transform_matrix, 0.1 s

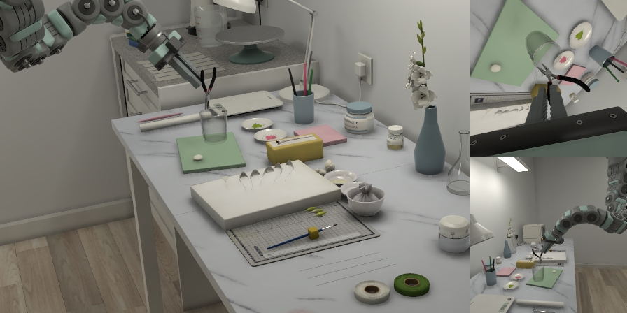R 596 189 203, 58 -29 -76, 70 65 29, 8. Base. Camera 42 -1822 829, 28 88 -38, 94 -33 -7
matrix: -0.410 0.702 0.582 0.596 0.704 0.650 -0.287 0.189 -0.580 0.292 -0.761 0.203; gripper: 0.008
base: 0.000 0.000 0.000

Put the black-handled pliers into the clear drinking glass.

matrix: -0.341 0.733 0.588 0.594 0.765 0.580 -0.279 0.203 -0.546 0.355 -0.759 0.203; gripper: 0.000
